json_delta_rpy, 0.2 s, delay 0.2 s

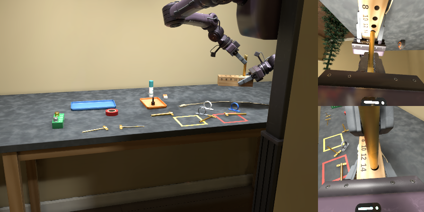R 434 -94 141, 29 80 -53, 94 -34 -1, 50. L 436 -108 248, -25 -70 -67, 94 -34 -1, 13. Base. Camera -1085 796 543, 91 -27 -31, -27 -96 2

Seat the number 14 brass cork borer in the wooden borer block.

{"right": {"grip": 0.36}, "left": {"position": {"x": -0.2, "y": -0.2, "z": -1.4}, "grip": 0.00}}
